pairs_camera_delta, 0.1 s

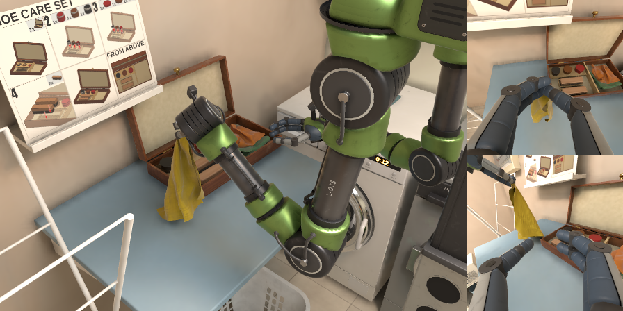R 125 -60 1320, -99 17 -2, -11 -55 83, 36, tips 0 -27 145, 12 26 146, -12 26 147. L -124 -68 1140, -50 11 86, 81 -30 51, 0, tips 0 0 143, 12 0 145, -12 -9 147. Base. Camera 1815, -1 -81 -59

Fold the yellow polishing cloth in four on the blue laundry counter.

R: position x=+4 y=+13 z=-20 rotation rx=+1.2 ry=-6.0 rz=+2.3 grip=+1 thumb thumb_x=+0 thumb_y=-1 thumb_z=+0 index index_x=+0 index_y=+0 index_z=+0 middle middle_x=+0 middle_y=+1 middle_z=+0 | L: position x=+21 y=-27 z=-18 rotation rx=+1.0 ry=+0.3 rz=+10.7 thumb thumb_x=+0 thumb_y=-25 thumb_z=-18 index index_x=+0 index_y=+19 index_z=-12 middle middle_x=+0 middle_y=+25 middle_z=-13 | base forward=+0 left=+0 turn_left=+0.0
